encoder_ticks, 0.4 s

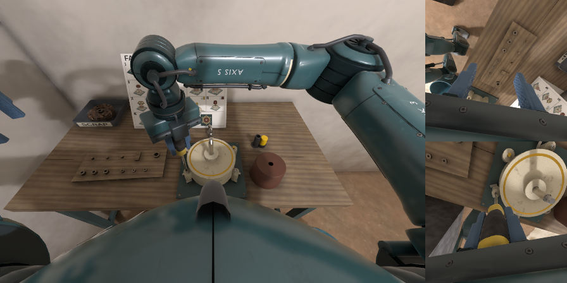R joints 95 1 -86 98 -85 94 -116, 345 85 187, 2 0 -100, 54 -84 1, 29. L joints 135 86 -103 119 -71 115 -33, 311 389 299, 1 0 -100, 94 34 1, 62. Torso joints 389. Base. Head 0 50. Camera 106 0 493, 64 0 -77, 0 -100 0
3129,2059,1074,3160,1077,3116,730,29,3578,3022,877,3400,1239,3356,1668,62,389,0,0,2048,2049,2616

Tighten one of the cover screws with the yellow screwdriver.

3144,2048,1055,3148,1089,3107,1301,0,3578,3022,877,3399,1238,3356,1668,62,389,0,0,2048,2049,2616
